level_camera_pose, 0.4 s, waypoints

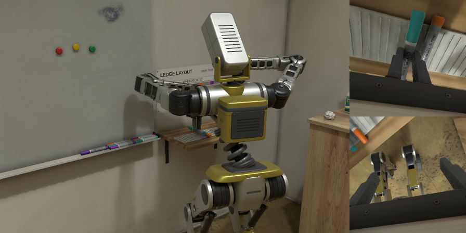R 314 424 1656, 0 100 0, 97 0 24, 110. L 112 561 1704, 0 100 0, 81 0 59, 17. Base. Camera 608, 0 28 96, 100 1 0
R578606664500600500597500524110 L528640676500600500581500559017 B500500500

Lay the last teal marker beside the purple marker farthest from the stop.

L494633661507599513548485587011
